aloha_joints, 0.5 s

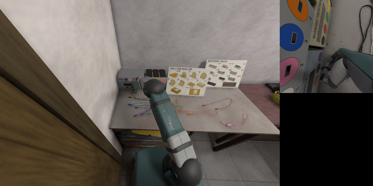R joints -24 57 76 15 145, 736 303 40, 63 65 -43, -4 -52 -85, 0, tips 18 35 107, 19 56 109, 6 45 63. Torso joints 625. Base. Camera 19 176 757, 68 3 -74, 4 -100 0
[-0.412, 1.002, 1.334, 0.257, 2.525, 0.00, 0.018, 0.035, 0.107, 0.019, 0.056, 0.109, 0.006, 0.045, 0.063, 0.625, 0.000, 0.000, 0.000]

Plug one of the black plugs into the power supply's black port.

[-0.411, 1.010, 1.318, 0.265, 2.525, 0.00, 0.020, 0.054, 0.095, 0.023, 0.037, 0.096, 0.006, 0.045, 0.063, 0.626, 0.000, 0.000, 0.000]
